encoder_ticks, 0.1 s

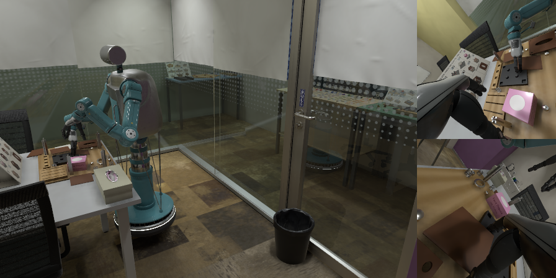R joints 27 21 -39 103 49 -70 -51, 430 -46 787, 23 1 -97, 2 100 1, 96, tips 15 -12 123, 21 105 124, 4 107 125. L joints 25 39 0 129 64 -98 -8, 418 252 972, 0 0 -100, -71 70 0, 96, tips 15 12 123, 21 -106 124, 4 -106 125. Torso joints 299. Base. Camera 530 2005 1517, -45 -82 -34, -87 49 -2
2359,2282,1602,3222,2600,1253,1465,96,15,-12,123,21,105,124,4,107,125,2335,2490,2052,3512,2776,933,1953,96,15,12,123,21,-106,124,4,-106,125,299,0,0,2048

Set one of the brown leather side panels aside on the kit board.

2359,2282,1601,3222,2600,1252,1466,96,15,-8,124,21,100,125,4,101,125,2335,2490,2052,3512,2776,933,1953,96,15,12,123,21,-106,124,4,-106,125,299,0,0,2048
